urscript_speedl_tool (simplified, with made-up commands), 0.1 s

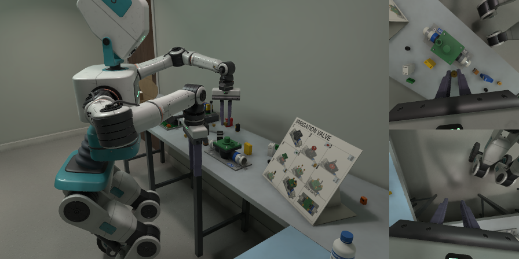R -6 469 836, 0 100 0, -28 0 96, 39. L 141 464 1276, 0 100 0, -98 0 18, 19. Base. Camera 616, -1 36 93, 100 2 0

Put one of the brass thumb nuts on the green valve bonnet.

right: speedl(in_tool([0.000, 0.000, 0.000, 0.00, 0.00, 0.00]), a=5)
right: rq_move(177)
left: speedl(in_tool([-0.004, 0.006, 0.003, 0.03, 0.04, 0.00]), a=5)
left: rq_move(227)
set_base([0.000, 0.000, -0.21])
